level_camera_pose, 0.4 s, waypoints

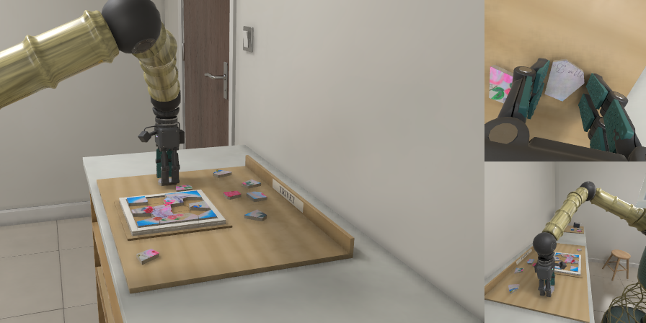R -209 504 1507, 0 100 0, -35 0 94, 52. Camera 1342, 0 29 96, 100 -2 0
R448626627500600500465500594052

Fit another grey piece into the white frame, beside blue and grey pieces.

R448627627500600500465500594040
